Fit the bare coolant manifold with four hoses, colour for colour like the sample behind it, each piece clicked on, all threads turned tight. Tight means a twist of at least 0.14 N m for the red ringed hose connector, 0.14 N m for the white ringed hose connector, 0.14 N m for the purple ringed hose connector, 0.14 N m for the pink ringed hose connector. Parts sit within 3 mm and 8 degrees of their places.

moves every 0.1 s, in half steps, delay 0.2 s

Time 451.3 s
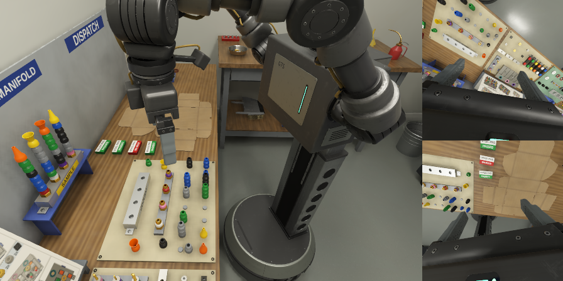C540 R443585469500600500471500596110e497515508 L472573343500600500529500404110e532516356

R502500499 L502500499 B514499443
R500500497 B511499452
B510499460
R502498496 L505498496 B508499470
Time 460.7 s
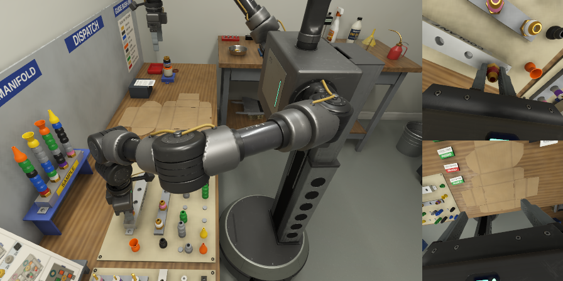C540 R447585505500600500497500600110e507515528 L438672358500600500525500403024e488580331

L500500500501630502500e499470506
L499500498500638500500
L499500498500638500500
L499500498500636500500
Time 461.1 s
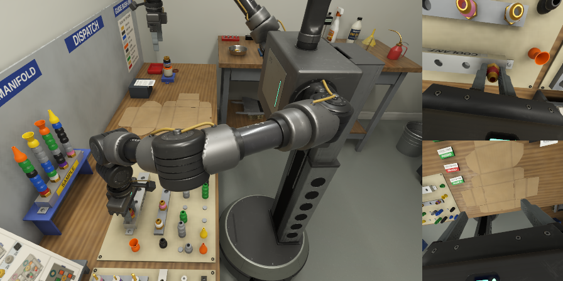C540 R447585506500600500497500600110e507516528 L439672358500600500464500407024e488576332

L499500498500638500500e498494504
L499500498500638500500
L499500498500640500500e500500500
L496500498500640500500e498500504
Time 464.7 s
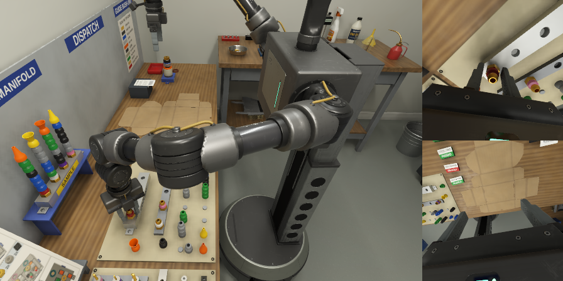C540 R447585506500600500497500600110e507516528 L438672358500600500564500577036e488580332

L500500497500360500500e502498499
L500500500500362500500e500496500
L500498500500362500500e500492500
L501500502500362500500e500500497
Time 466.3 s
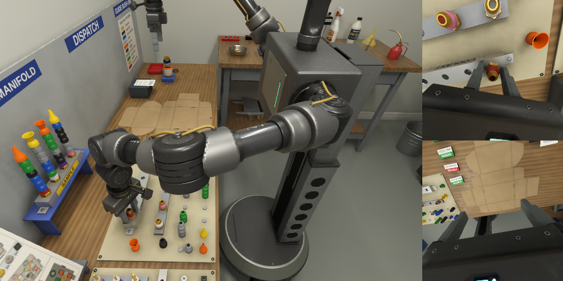C540 R447585506500600500497500600110e507516528 L438672358500600500475500403036e488581331

L501500502500456500500
hold
hold
hold
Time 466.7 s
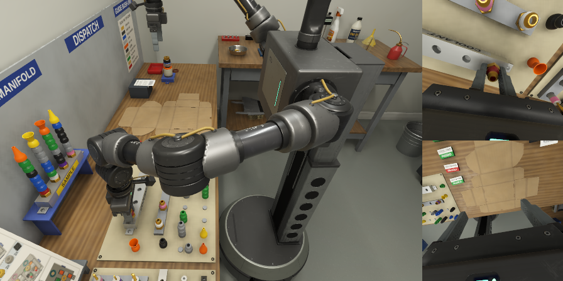C540 R447585505500600500497500600110e507515528 L438672358500600500512500401024e488582331

hold
L500500500500528500492
L500500500500574500500e498482501
L500500500500616500500
L500500500500636500500
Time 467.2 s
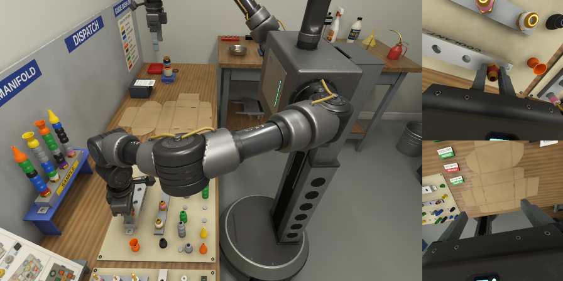C540 R447585505500600500497500600110e507515528 L438672358500600500502500400024e488581331

L500500500500640500500e498470510
L500500500500638500500
L500500500500638500500
L499500498500638500500e498490507
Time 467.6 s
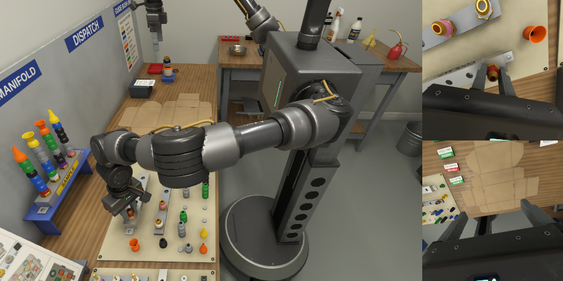C540 R447585506500600500497500600110e507516528 L438672358500600500426500433024e488575333

L499500498500638500500e500498500
L499500498500638500500e500506497
L497500500500638500500
L497500500500638500500e498498504
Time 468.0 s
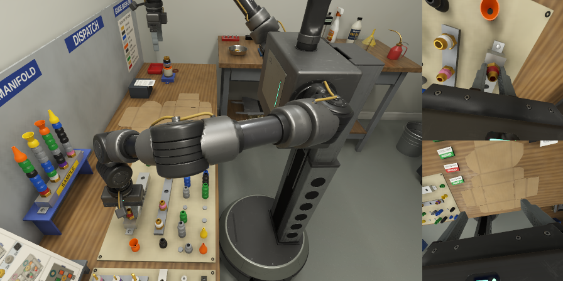C540 R447585506500600500497500600110e507516528 L438672358500600500401500516024e487574333

L497500500500638500500e500502500
L497500500500638500500e500502500
L497500500500638500500e500500500
L497500500500638500500e500500500
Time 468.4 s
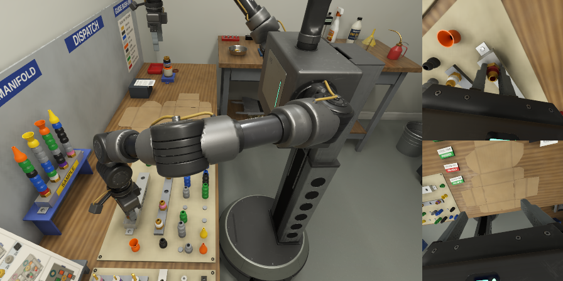C540 R447585506500600500497500600110e507516528 L439672358500600500451500587024e487574333

L497500500500640500500e500502500
L497500500500638500500e500500500
L497500500501638502500e500500500
L496500501501638502500e500498500
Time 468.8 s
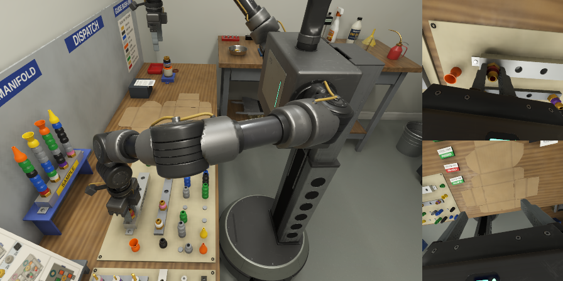C540 R447585505500600500497500600110e507516528 L439672358500600500538500593024e487574334

L497500503501638502500e498498504
L497500503500640500500e500500500
L497500503500630500500
L498500501500614500500
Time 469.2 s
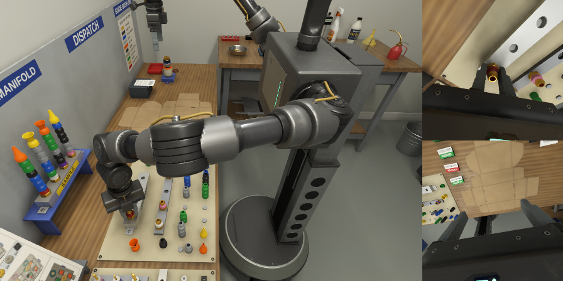C540 R447585505500600500497500600110e507516528 L438672358500600500596500529024e487573334

L498500501500584500500
L498500501500544500500
hold
L498500501500502500500
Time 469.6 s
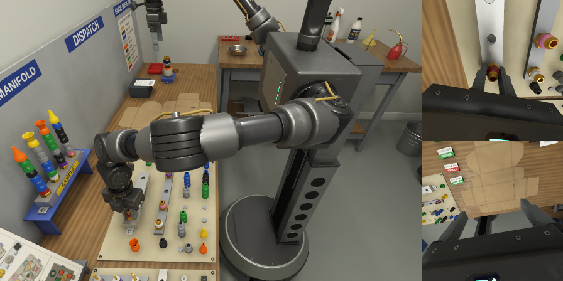C540 R447585506500600500497500600110e507516528 L438672358500600500593500463024e487571335

hold
hold
L498500501500498500512
hold
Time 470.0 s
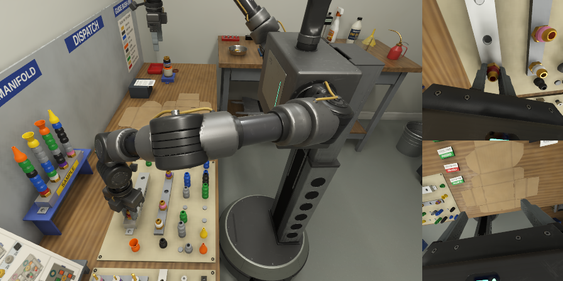C540 R447585506500600500497500600110e507516528 L438672358500600500592500460024e487571335

hold
hold
L501500502500492500500
L501500502501450502500
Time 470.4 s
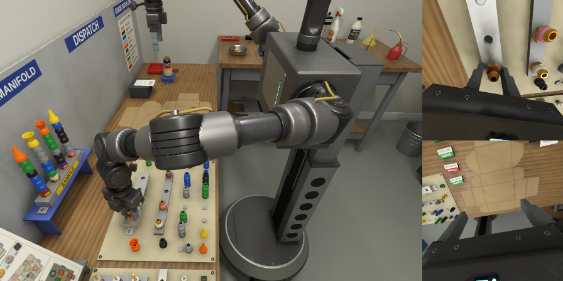C540 R447585506500600500497500600110e507516528 L438672358500600500592500460036e487571335

L500500500501404502500
L500500497500372500500
L499500498500362500500
L500500500500362500500
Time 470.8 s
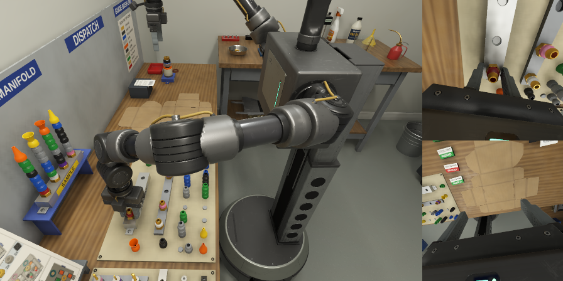C540 R447585506500600500497500600110e507516528 L438672358500600500600500509036e487574333

L501500502500362500500
L500498500500362500500
L502500499500360500500e502512496
L500500500500362500500e500504500
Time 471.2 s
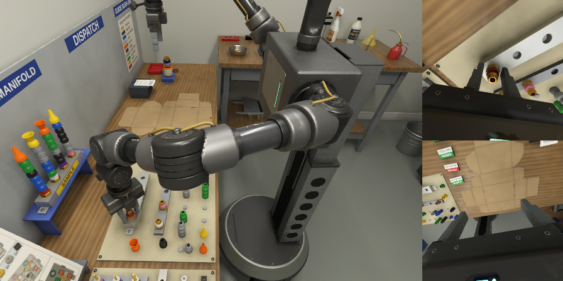C540 R447585506500600500497500600110e507516528 L438672358500600500555500584036e488580331

L500500500500362500500e499502498
L501500502500362500500e501502502
L500500500500362500500e499502498
L500500500500362500500e499500498
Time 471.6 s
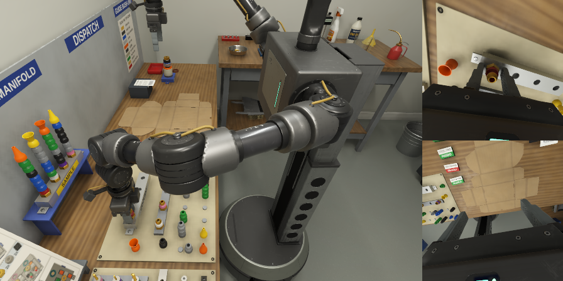C540 R447585506500600500497500600110e507516528 L438672358500600500468500595036e488581331

L500500500500362500500e498494501
L502500499500362500500
L500498500500360500500e499494498
L502500499500360500500
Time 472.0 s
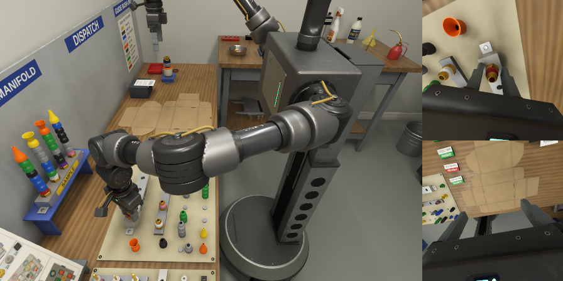C540 R447585505500600500497500600110e507516528 L438672358500600500407500536036e488581331

L500498500500362500500e499496498
L501500502500362500500e499500498
L500500500500362500500e498494501
L501500502500362500500e498496501
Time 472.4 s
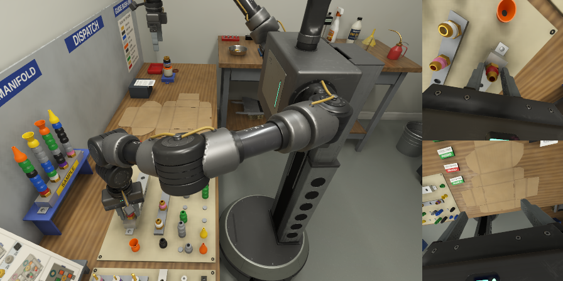C540 R447585506500600500497500600110e507516528 L438672358500600500414500449036e488581331

L500500500500364500500e499502498
L500500500500376500500e499500498
L500500500500398500482
L500498500500436500500
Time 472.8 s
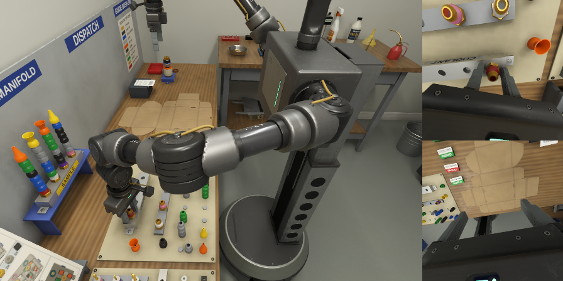C540 R447585506500600500497500600110e507516528 L438673358500600500484500401036e488581331

hold
hold
L501500502500508500500
L501500502502550499492e498486504
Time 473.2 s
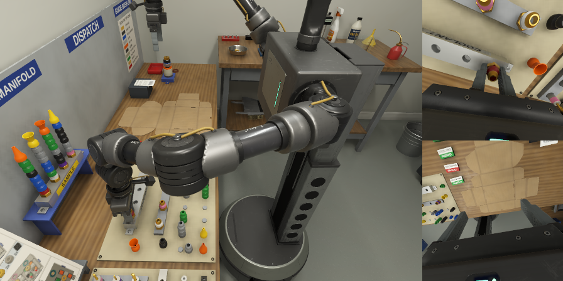C540 R447585505500600500497500600110e507516528 L438672358500600500512500401024e488582331

L501500502502598499500
L500500500500630500500
L500500500500638500500e498472507
L500500500500638500500
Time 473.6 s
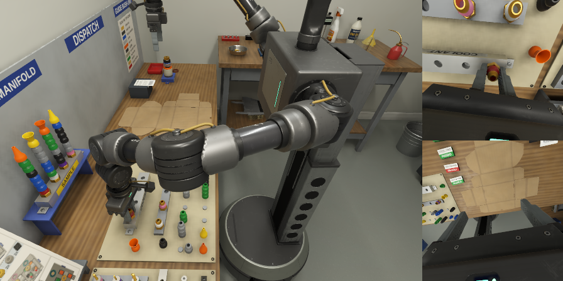C540 R447585506500600500497500600110e507516528 L438672358500600500462500407024e488579332

L500500500500638500500
L499500498500638500500e499484506
L499500498500638500500e500494503
L499500498500640500500e500502500
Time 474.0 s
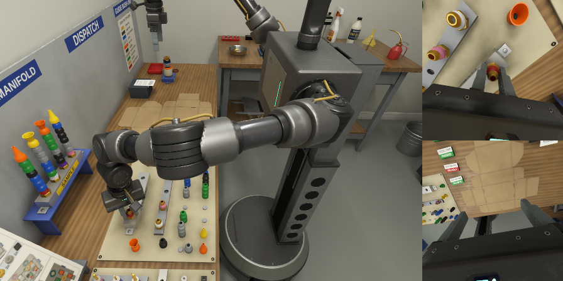C540 R447585506500600500497500600110e507516528 L438672358500600500404500471024e487574334

L499500498500640500500e500500500
L497500497500638500500e500502500
L497500497500638500500e500502500
L496500498500638500500
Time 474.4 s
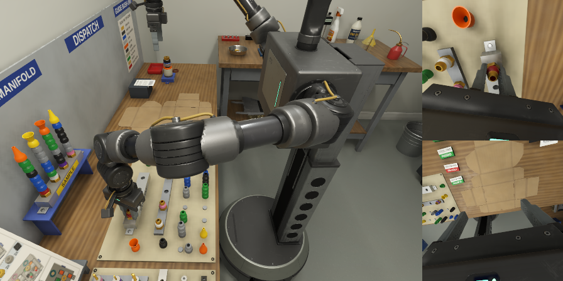C540 R447585506500600500497500600110e507516528 L439673358500600500418500557024e487574333

L496500498500640500500e498502501
L496500498500638500500e500504497
L494500499500638500500
L496500501500640500500e498500504
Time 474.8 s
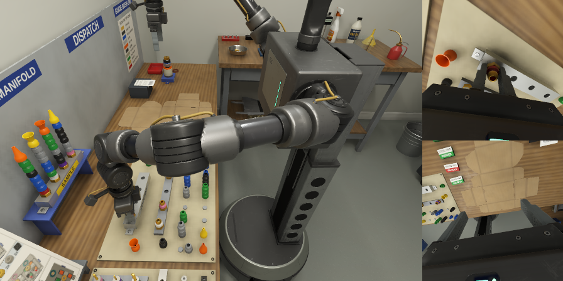C540 R447585506500600500497500600110e507516528 L439673358500600500493500600024e487574333

L496500501501638502500e500502500
L496500501501640502500e502504496
L496500501501640502500e500500500
L497500503501638502500e502502496
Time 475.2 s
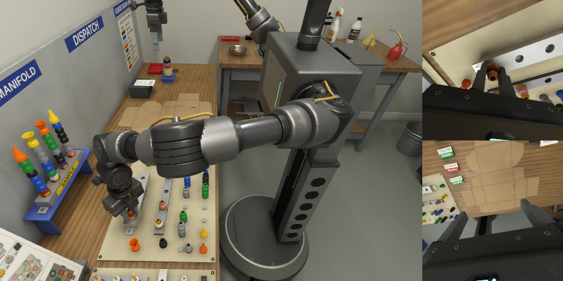C540 R447585505500600500497500600110e507516528 L439673358501600500574500567024e487574334

L497500503501636502500
L497500503501622502500
L497500503501602502500
L498500504500564500500
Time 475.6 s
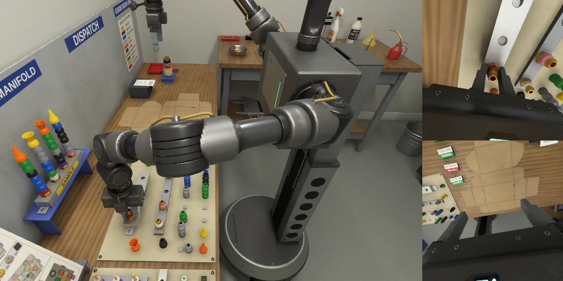C540 R447585505500600500497500600110e507516528 L438673358500600500599500488024e487573334

hold
hold
hold
hold
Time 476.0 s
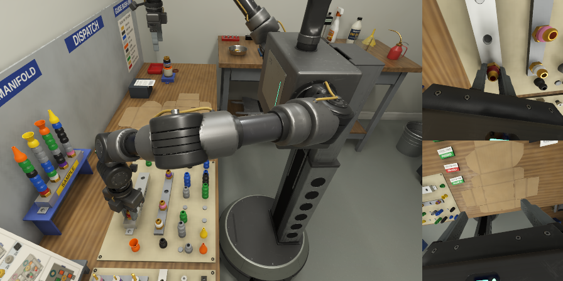C540 R447585505500600500497500600110e507516528 L438673358500600499592500460024e487571335

L500500500500500500500
hold
hold
hold
L500500500500500500500
hold
hold
hold
L500500500500500500512
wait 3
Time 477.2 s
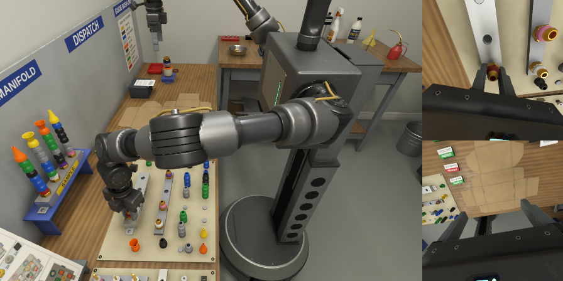C540 R447585506500600500497500600110e507516528 L438673358500600499592500460024e487571335

L500500500500488500500
L500500503501444502500
L500500503501398502500
L500500503503370500500
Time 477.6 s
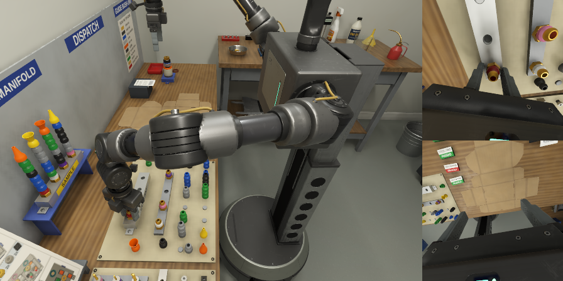C540 R447585506500600500497500600110e507516528 L438673358500600499593500464036e487572335

L500500500502364499500
L500500500500362500500
L500500500500362500500
L500500500500360500500
